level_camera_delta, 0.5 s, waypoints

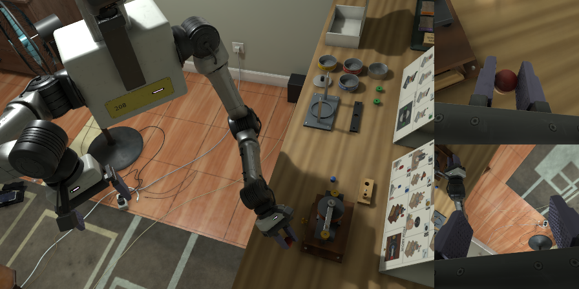R -311 615 361, 25 96 -9, -87 18 -45, 94. L 64 1104 479, 50 58 -65, -79 0 -61, 27. Camera 1202, -11 78 62, 99 14 0

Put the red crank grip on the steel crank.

R500500500 L559347485504500498474
